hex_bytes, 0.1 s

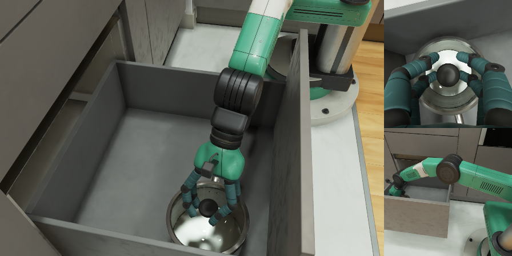R 22 618 309, -22 84 -50, -91 0 41, 26, tips 18 -21 147, 18 21 147, -18 24 147, -18 -24 147. Camera 777, -1 76 65, 100 1 0

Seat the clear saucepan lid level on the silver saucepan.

7ED80381C800800800CAC8008008008008008008007F37F980080E7F4
